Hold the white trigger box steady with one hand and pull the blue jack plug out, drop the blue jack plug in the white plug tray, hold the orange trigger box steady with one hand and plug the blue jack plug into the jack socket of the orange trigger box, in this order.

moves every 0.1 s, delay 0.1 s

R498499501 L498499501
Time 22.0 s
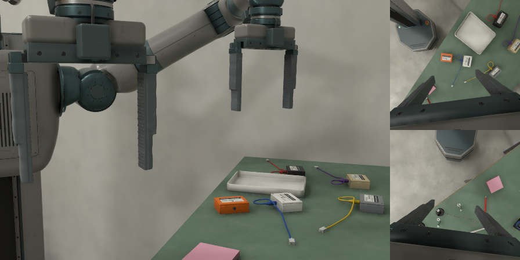C509 R469534367500600500589500546128e389489383 L538524471500600500588500547128e519464555

R499499502501501500500 L499499501500501500500
R501500505502503499494 L499500501500503500494
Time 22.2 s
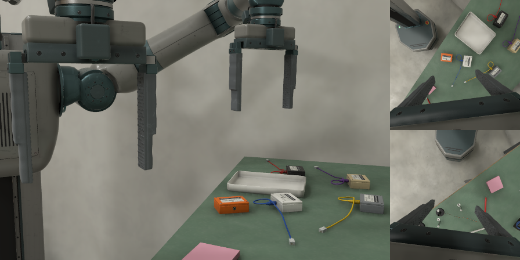C509 R469534367500600500589500546128e389489383 L538524472500600500589500546128e520465555

R505502510504506499500 L501502502500506500500
R509503516507509498492 L502504502500510500492
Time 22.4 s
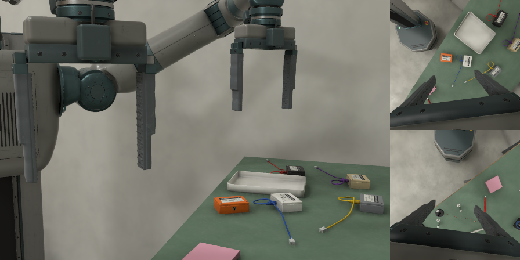C509 R471534369500600503591498542114e389489383 L538525472500600500591500542114e520465555

R514505523511514498500 L504506503500515500500
R519507529515519497490 L505509504500520500489
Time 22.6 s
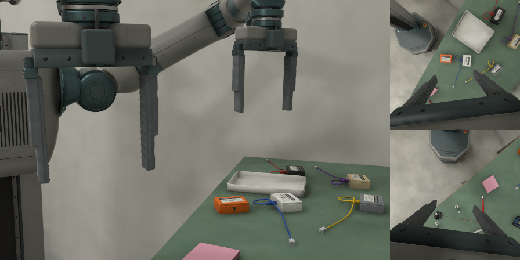C509 R473535372502600508593495536114e391491384 L539526472500600500593500536114e521467555

R524510535518523496500 L507513505500525500500
R528512541521526496490 L508516506500529499489
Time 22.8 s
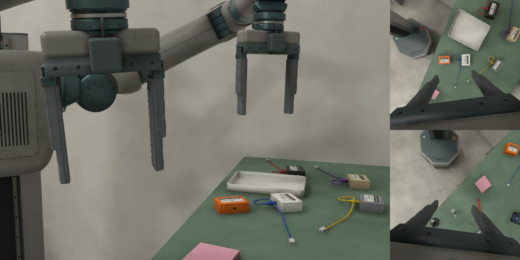C509 R477537378506598518597490522104e393493385 L540528473500600500598500522103e522470556

R530513544522528496500 L509519507500532500500
R532514545523530495490 L509521507500534500489
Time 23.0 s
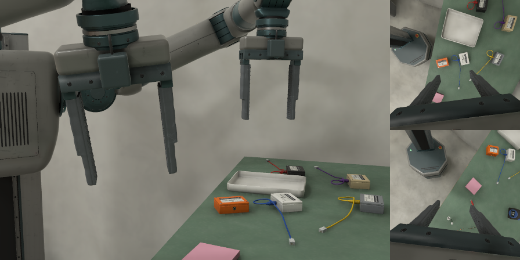C509 R483539386512595529599487503094e395498385 L542532474500600500600500502092e524474557

R533515544524530495500 L510524507500535500500
R533516543524530494490 L510526506500535499489
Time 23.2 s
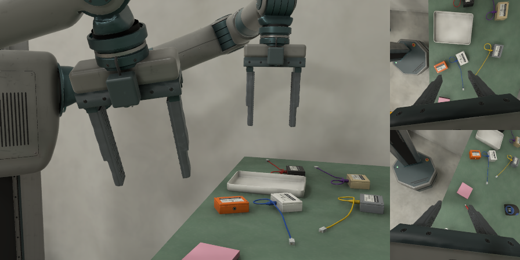C509 R489542394521590539597485483084e394504384 L544536475499600500598501481081e525479558

R533517542524530494500 L510528507500535499500
R534518542524530495490 L510530507500534499489
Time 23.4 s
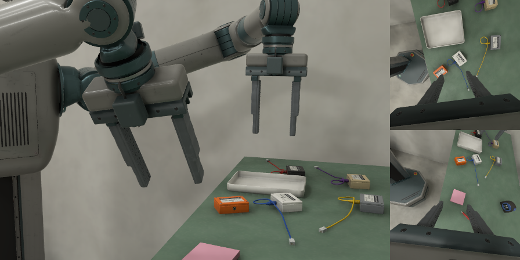C509 R495546401532582547592486463074e392512381 L546541476500600500591500460070e527484559

R534519542524530495500 L510531507500534500500
R535520541524530495490 L510533507500535500489
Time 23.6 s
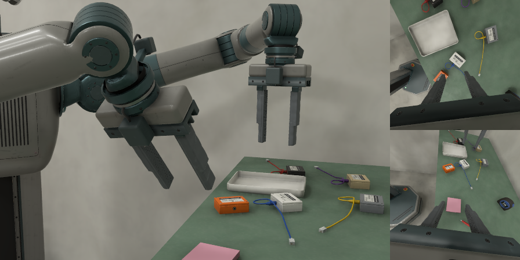C509 R504550411546572552580492440054e390520380 L549549478500600500578500437048e528490560

R535521540524531494500 L510535507500535500500
R534522538524531494492 L509536507500534500492
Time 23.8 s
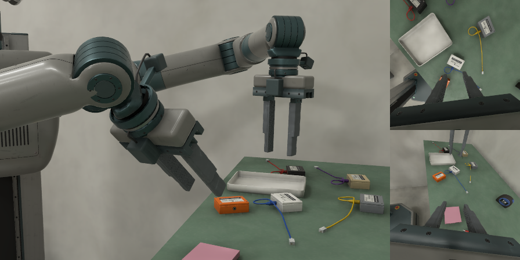C509 R509553416555566552570498429054e388529379 L551554478499600500566500425048e529495560

R531523536522529494500 L509534507500531499500
R529522533520526495496 L508531506500528499496
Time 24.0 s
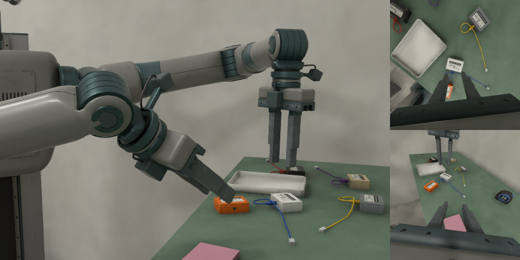C509 R515558422566557549556507417046e387537380 L552560480499600500549501413040e530500561

R524519528517522495500 L506527505500524499500
R519515523514518496500 L505523504500519500500
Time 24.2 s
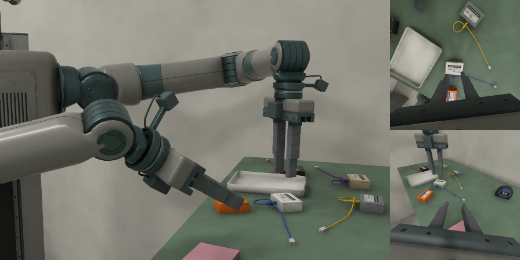C509 R520562428574550545543515411042e387542381 L554566480500600500535500406036e530504562

R513511516511513496500 L503516503500514500500
R508506511507508497500 L502510502499509500500
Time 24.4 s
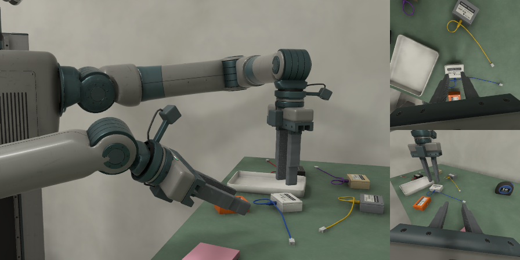C509 R523564431579545541535521409042e387546383 L555569481499600500525501403036e530506562

R504503506504504498500 L500505502499505499500
R501501504501502499497
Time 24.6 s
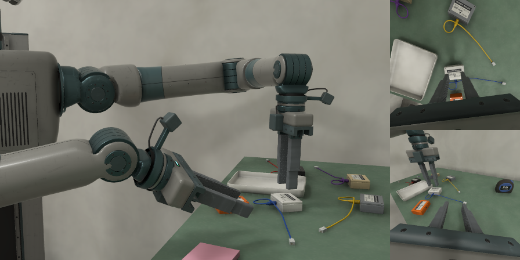C509 R524565432581542540533524409042e387548384 L555571481500600500522500402036e530508562

R499500502501501500497
R499499501500501500500 L499499501500500500500
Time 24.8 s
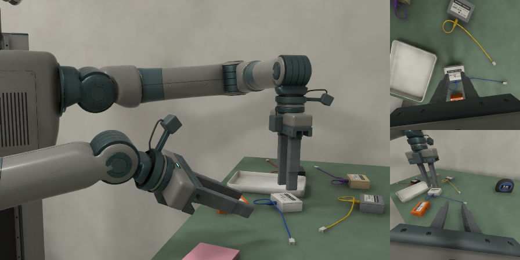C509 R524565433582542540532524408039e387548384 L555571481500600500521500402036e530509563

hold
hold
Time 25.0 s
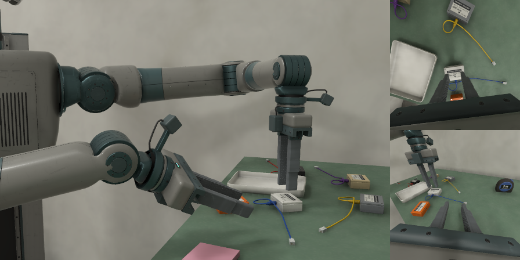C509 R524565433582542539532524408039e387548384 L555571481500600500521500402036e530509563

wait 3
R497498500 L497498501
R497497501 L497497502
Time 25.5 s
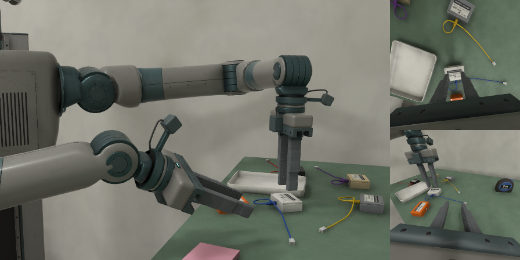C509 R524565433582542539532524408039e387548384 L555571481500600500521500402036e530509563

L497497502
R498498501
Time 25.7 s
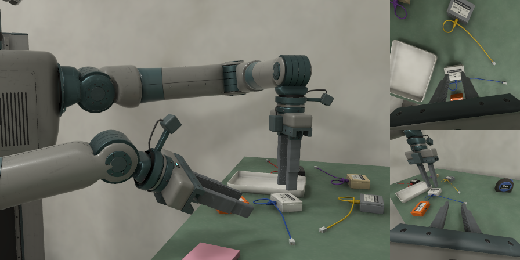C509 R524565433582542539531524408039e387548384 L555571481500600500521500402036e530510563

hold
hold
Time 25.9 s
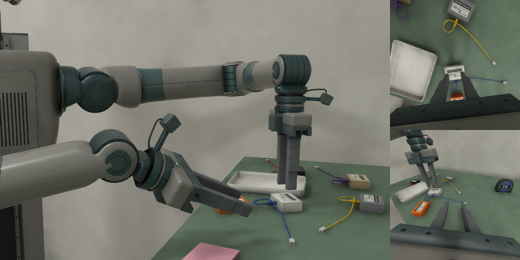C509 R524565433582542539531524408039e387548384 L555571481500600500521500402036e530510563

L498501501
L498505501
L499511502501501500500
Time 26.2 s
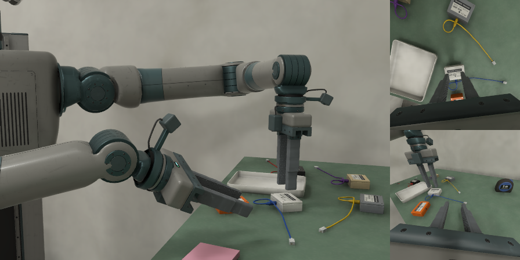C509 R524565433582542539532524408039e387548384 L555571481500600500521500402036e530510563

L499516502
L499515502
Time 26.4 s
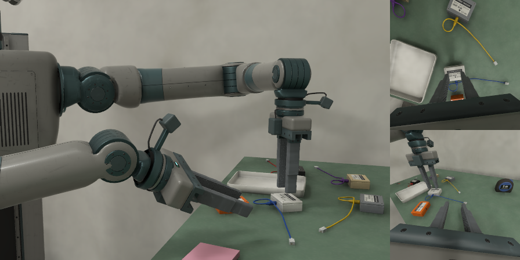C509 R524565433582542539531524408039e387548384 L555574481500600501520501402036e530509563

L498512501
L498508501
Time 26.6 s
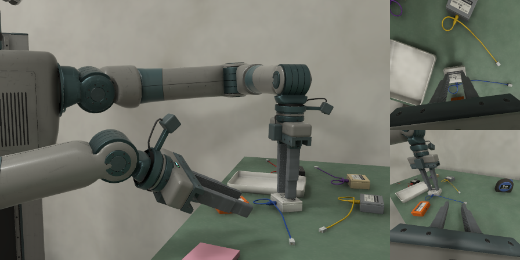C509 R524565433582542539531524408039e387548384 L555577481500600501520501402036e530510563

L498505501
L498504499500502500500
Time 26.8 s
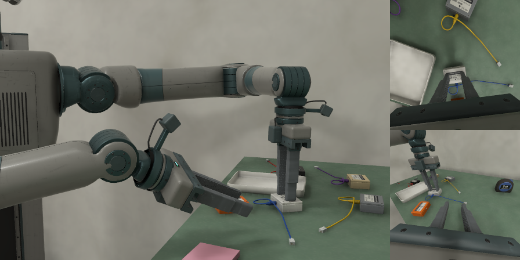C509 R524565433582542539532524408039e387548384 L555577481500600500520500402036e530511563

L497504496500505500500
L495504491501510500500
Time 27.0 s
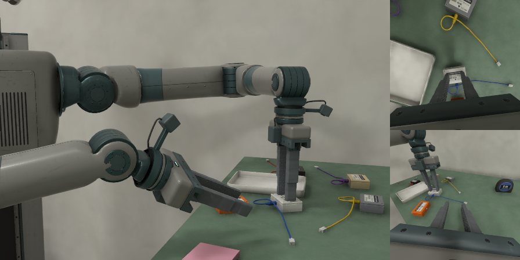C509 R524565433582542539532524408039e387548384 L555577481500600500518500402036e530509562

L492504486501515500500
L491504481501519500500
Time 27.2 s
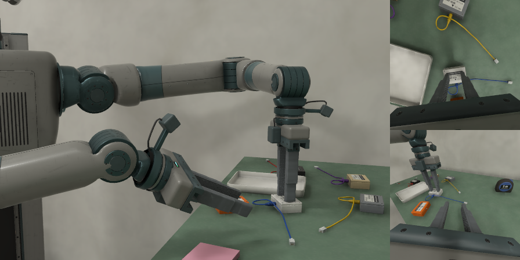C509 R524565433582542539532524408039e387548384 L554577477501600500507500400036e531502560

L489504478500521501500
L489504476500522501500
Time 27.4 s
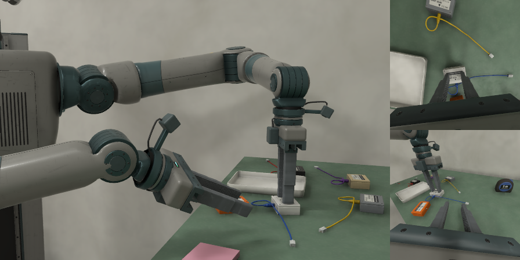C509 R524565433582542539532524408039e387548384 L552577473500600500494500400036e531496555

L489505476500523501500
L489505476500523500500
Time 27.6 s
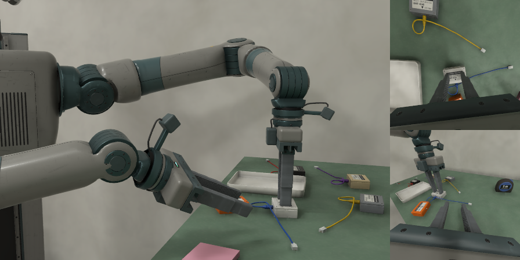C509 R524565433582542539531524408039e387548384 L551577470500600500483500401036e532491551

L489505476500523500500
L489505476501523500500
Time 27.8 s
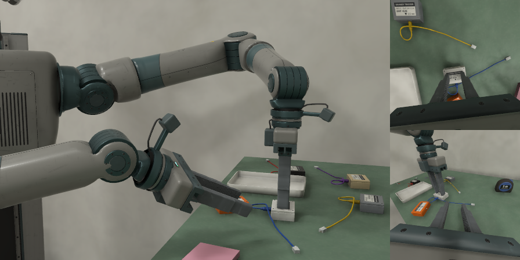C509 R524565433582542539531524408039e387548384 L549577465500600500470500405036e532488546

L489505476501523500500
L489505476501523500500
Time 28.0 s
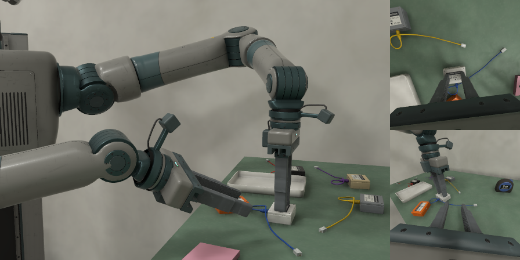C509 R524565433582542539531524408039e387548384 L548577461500600500457500410035e532485541

L489505477500523501500
L490505478500521501500
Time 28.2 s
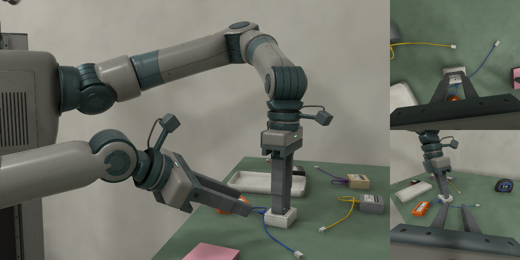C509 R524565433582542539531524408039e387548384 L546577456500600500444500417036e533483536

L491505480500519500500
L492505485500515500500
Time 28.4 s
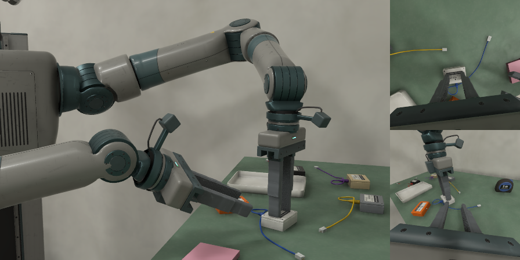C509 R524565433582542539531524408039e387548384 L545577453500600500435500424036e533482532

L494504490501510500500
L496502496501505500500
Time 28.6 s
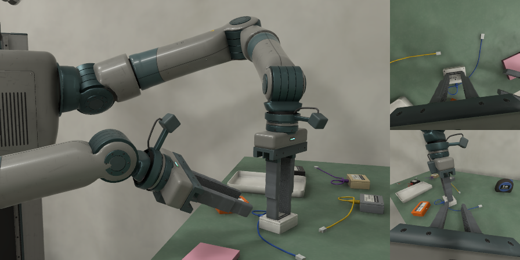C509 R524565433582542539531524408039e387548384 L544577450500600500429500429036e533481530

R500499501 L498498499501502500497
R504500503 L497489501
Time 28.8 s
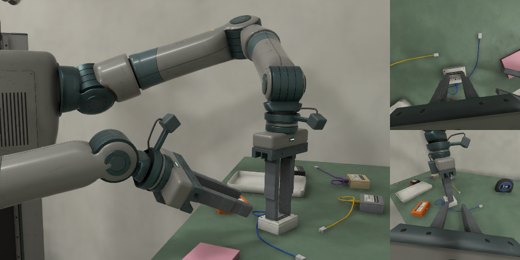C509 R524565433582542539531524408039e387548384 L544577450500600500428500430033e533481529

R509501506 L495481504500501500494
R520503512 L486480513
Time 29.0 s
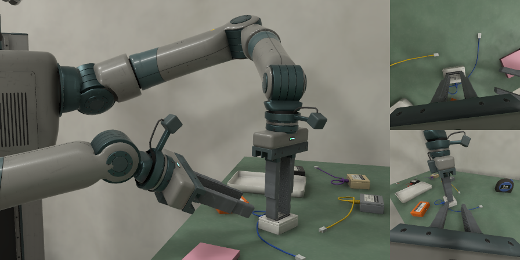C509 R525566433582542539531524408039e389548385 L543575450500600501428500431027e532480530

R530505517 L477486524500500500495
R538507520 L472492529
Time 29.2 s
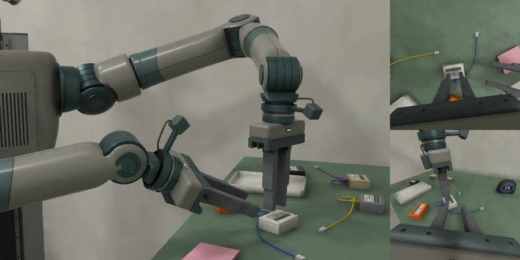C509 R530566436582542540532524408039e393548389 L540572454500600500428500431022e532480535

R538508520 L474495528
R529506515 L480497521
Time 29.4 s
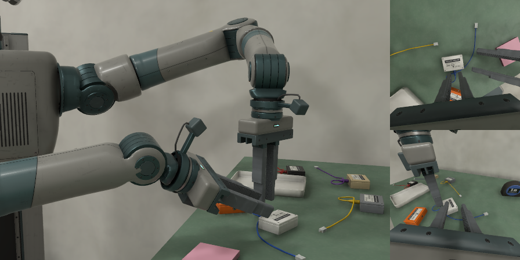C509 R538568440581542540532524408039e400548395 L535571459500600500428500431022e531482541

R519504509 L486498514
R509501504 L491498507
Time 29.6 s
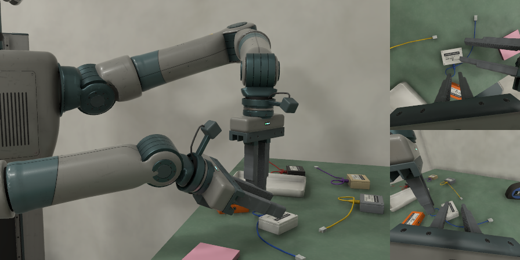C509 R542569442581542540532524408039e403548399 L533571462500600500428500431022e531484544

R504500502
hold
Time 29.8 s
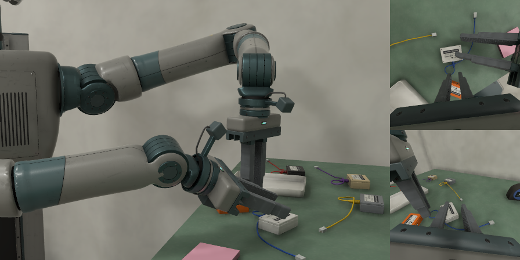C509 R543569442582542539532524408039e404547400 L532571462500600500428500431022e531484545

hold
L499499501
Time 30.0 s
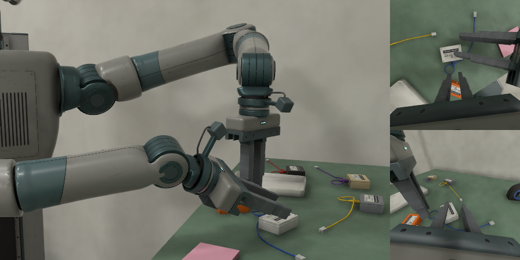C509 R544570442582542539532524408039e405547400 L532571462500600501428500431022e531484545

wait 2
R500500501 L500501499500500499496
R501503502 L502505498
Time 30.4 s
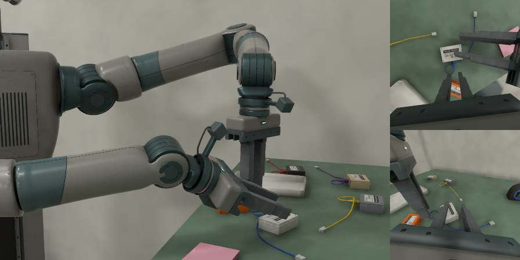C509 R544570442582542539532524408039e405547400 L532571462500600501428500431022e531484545

R505507504 L505510495e503504493
R507511506 L506514494499499500500e504506491
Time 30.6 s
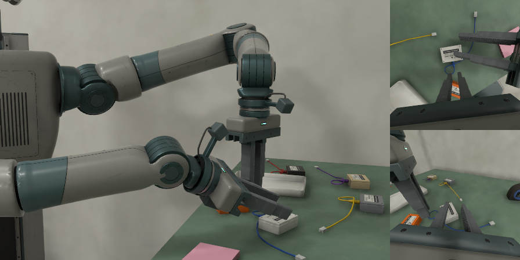C509 R544570442582542539531524408039e405548401 L532572462500600501428501431018e532484544

R506513506 L505517495
R503514504 L503517498
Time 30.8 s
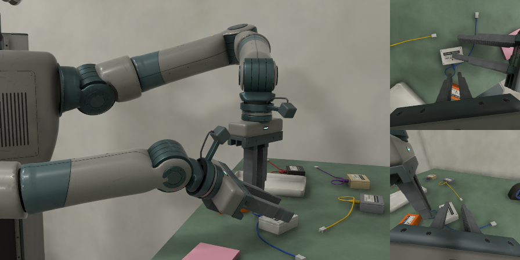C509 R546573444582542539532524408039e407549404 L534576460500600500428500430018e532485542

R500514502 L501515498
R499513501 L500511498
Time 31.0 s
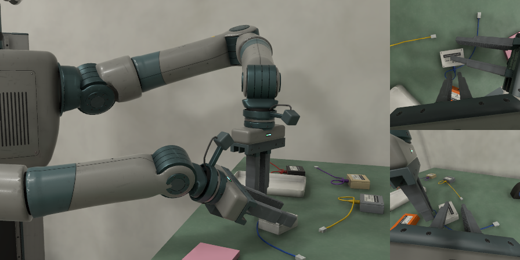C509 R547576444582542539532524408039e407551405 L535578460500600500428500430018e533486541

R499512501 L501509498
R499515500 L502507498500500500495
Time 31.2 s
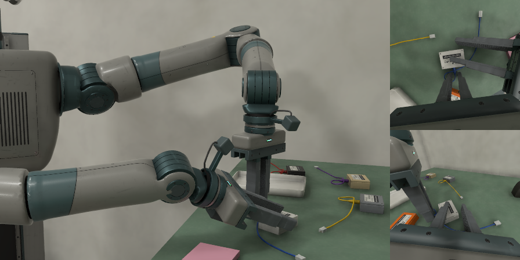C509 R547576444582541540532525408040e407552406 L535580460500600500428500430018e533486540

R499517500 L504505496
L504503495
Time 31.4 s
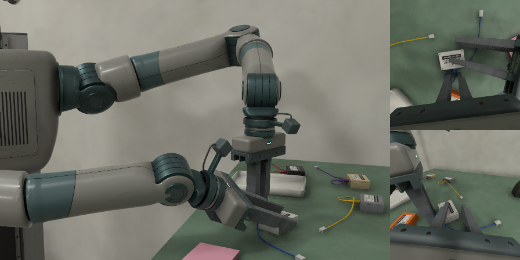C509 R547576444583539540532525409040e407553406 L535582459500600500428500430013e533486539

R499518499 L504501496
L503500498
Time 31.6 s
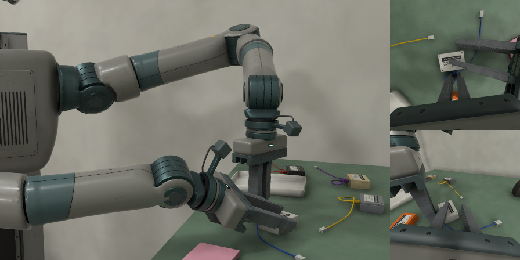C509 R547576444583538540532526409040e407554406 L536582458500600500428500430013e533486538

hold
hold
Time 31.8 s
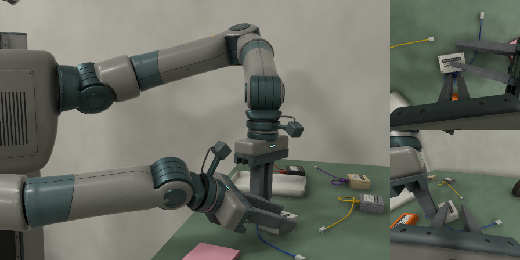C509 R547576444583538541532526409040e407554406 L536582458500600500428500430013e533486538

hold
L500499500500500500494
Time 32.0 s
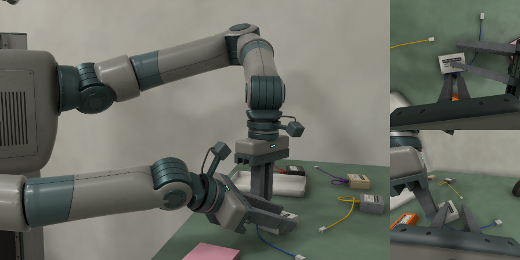C509 R547576444583538541532527409040e407554406 L536582458500600500428500430013e533486538

R499517500 L500499500500500500494
L500500500500500500492
